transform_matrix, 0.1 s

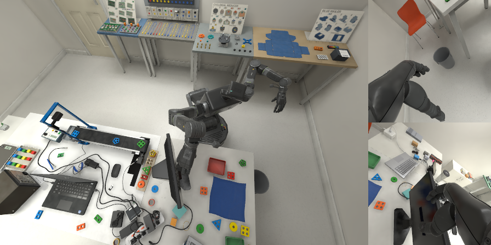R 521 -468 438, 0 0 -100, 73 -69 0, 54, tips 15 12 125, 24 81 126, 7 82 126, -10 40 66, -22 39 59. L 246 471 74, 1 0 -100, -91 42 0, 96, tips 15 12 123, 21 -106 124, 4 -106 125, -13 -107 122, -28 -104 102. Base. Camera 657 -520 1163, -45 14 -88, 35 94 -3
right matrix: 0.687 0.727 -0.001 0.521 0.727 -0.687 0.001 -0.468 0.000 -0.001 -1.000 0.438; gripper: 0.054; thumb: 0.015 0.012 0.125; index: 0.024 0.081 0.126; middle: 0.007 0.082 0.126; ring: -0.010 0.040 0.066; little: -0.022 0.039 0.059
left matrix: -0.423 -0.906 0.006 0.246 -0.906 0.423 0.003 0.471 -0.005 -0.005 -1.000 0.074; gripper: 0.096; thumb: 0.015 0.012 0.123; index: 0.021 -0.106 0.124; middle: 0.004 -0.106 0.125; ring: -0.013 -0.107 0.122; little: -0.028 -0.104 0.102
base: 0.000 0.000 0.000

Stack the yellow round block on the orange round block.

right matrix: 0.687 0.727 -0.002 0.522 0.727 -0.687 0.000 -0.468 -0.002 -0.002 -1.000 0.437; index: 0.024 0.082 0.126; little: -0.021 0.039 0.059
left matrix: -0.423 -0.906 0.006 0.247 -0.906 0.423 0.002 0.471 -0.004 -0.005 -1.000 0.073
base: 0.049 0.035 0.058
